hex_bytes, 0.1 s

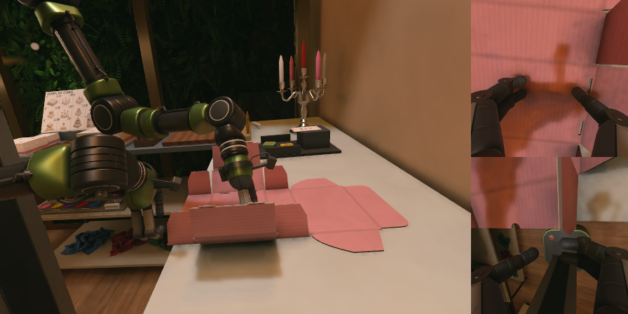R -194 300 488, 7 95 31, 1 31 -95, 28, tips 0 -24 129, 12 22 131, -12 22 131. L 12 312 519, 18 98 3, -1 3 -100, 69, tips 0 44 143, 12 -43 145, -12 -43 144. Base. Camera 331, -3 31 95, 100 8 0

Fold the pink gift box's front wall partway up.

8447EE7BB800800800C628008008008008008008008008008017FF805800800800727800800800800800800800800800800800800
